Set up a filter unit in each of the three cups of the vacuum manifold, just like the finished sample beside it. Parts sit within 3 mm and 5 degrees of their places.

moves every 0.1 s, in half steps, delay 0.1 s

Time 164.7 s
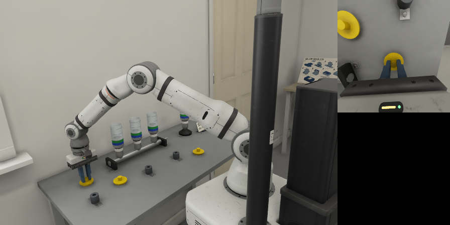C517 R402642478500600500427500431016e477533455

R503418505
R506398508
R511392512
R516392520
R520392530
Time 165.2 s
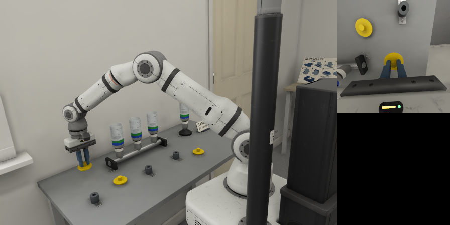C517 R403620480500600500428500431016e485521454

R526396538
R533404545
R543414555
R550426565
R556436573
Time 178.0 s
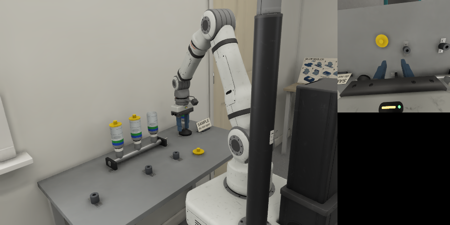C517 R512615534500600499428499431041e541495470

R568566497
R545562498
R520552498
R507538500
R500524500
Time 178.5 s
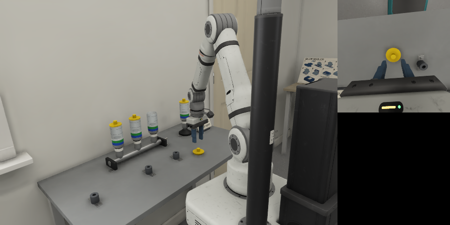C517 R528631533500600499428500431041e544500480

R500514500
hold
hold
hold
R500512500
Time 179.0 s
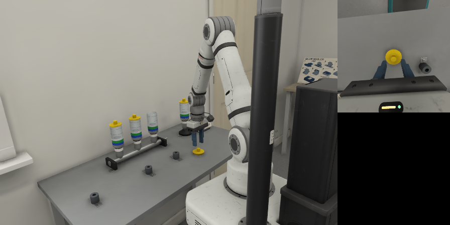C517 R528634533500600500427500431041e543501481

R500526500501500502491
R500540500
R500542500500500500500
R500532500
R500516500
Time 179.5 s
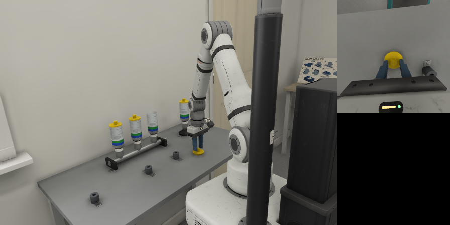C517 R528643533500600500428500431032e542505487

R500504500
hold
R500500500500500500468
hold
hold
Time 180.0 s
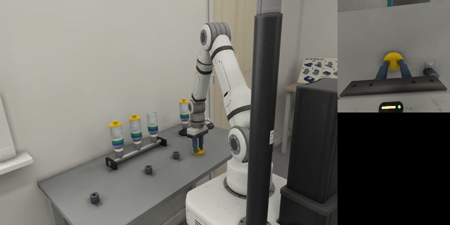C517 R528643533500600500428500431023e541505487

hold
hold
hold
R500496500
R500480500
R498458501
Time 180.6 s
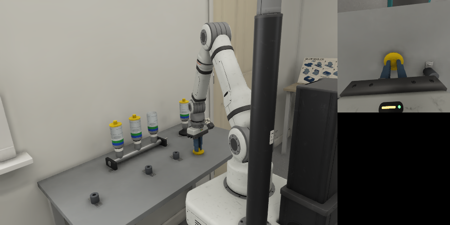C517 R528643533500600500428500431016e541505487

R489428505
R475406510
R458394517
R446396520
R435404526
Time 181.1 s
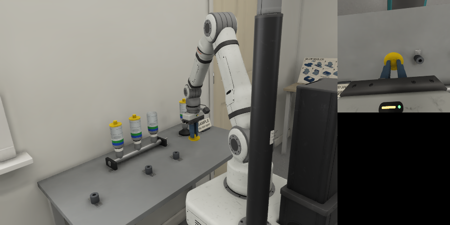C517 R522622535500600500427500431016e543498476

R427412531
R419418534
R415424535
R413428536
R413428536
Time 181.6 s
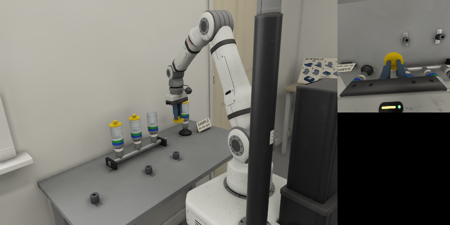C517 R500598544500600500428500431016e537497471

R413428536
R412430534
R410438535
R413450536
R428484530
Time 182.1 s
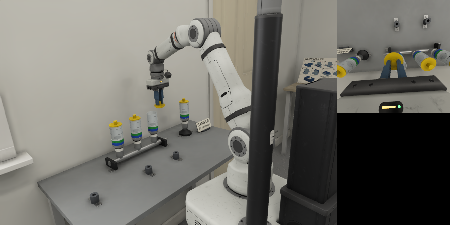C517 R480583552500600499428500431016e529501476

R450518520
R475538510
R491536504
R500528500
R500516500
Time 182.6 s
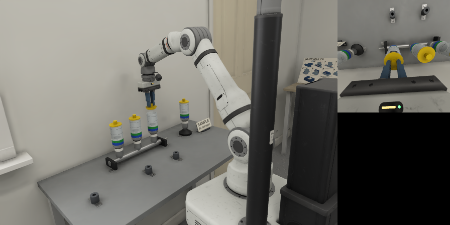C517 R470588556500600499428500431016e522508482

R500508500
hold
hold
hold
R503506501
R503514501
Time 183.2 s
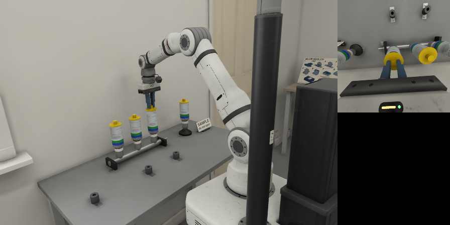C517 R470590556500600500428500431016e522508482

R500516500
R500514500
R500514500
R500516500
R500512500
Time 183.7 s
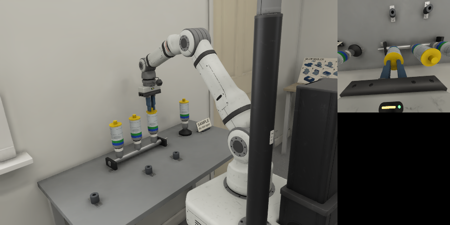C517 R471593556500600500428500431016e522509483

R500508500500500500512
hold
hold
hold
R502496499
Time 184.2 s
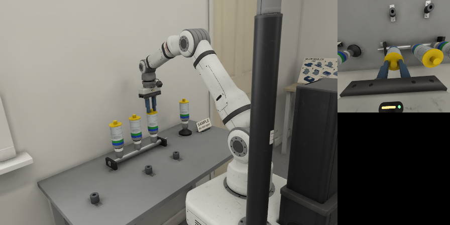C517 R471595556500600500428500431028e521509483

R502482499
R502464499500500500540
R507438493500500500540
R515420483502500499540
R534422462502500499540
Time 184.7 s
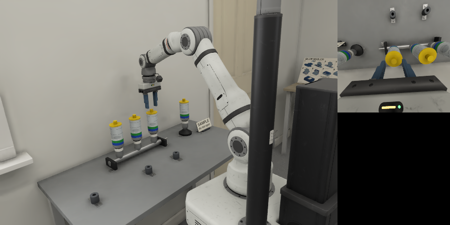C517 R472584555500600500428500431055e524506480

R550440446500500500540
R556462444498500501540
R551478450500500500537
R537490462
R524494471
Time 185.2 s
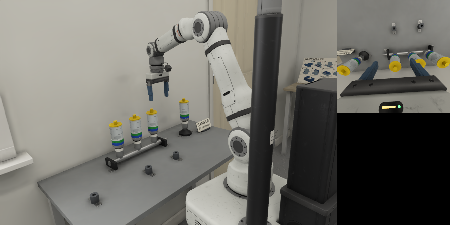C517 R484575542500600501428500431100e534495467

R515498483
R509500492
R505498497
hold
hold
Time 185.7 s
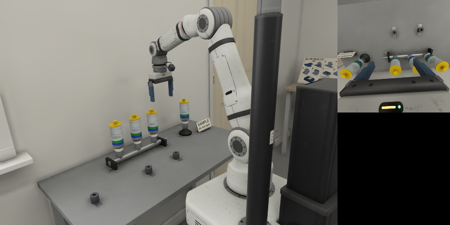C517 R486574540500600500428500431110e536494464

hold
hold
hold
R500502500
hold
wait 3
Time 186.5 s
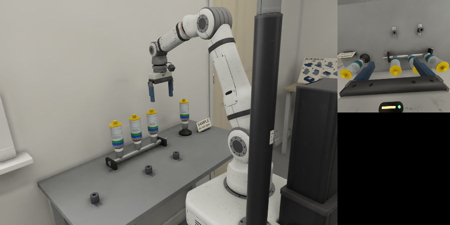C517 R486575540500600500428500431110e536494464

hold
hold
hold
hold
hold
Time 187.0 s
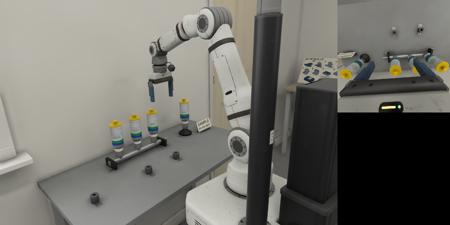C517 R486575540500600500428500431110e536494464

done
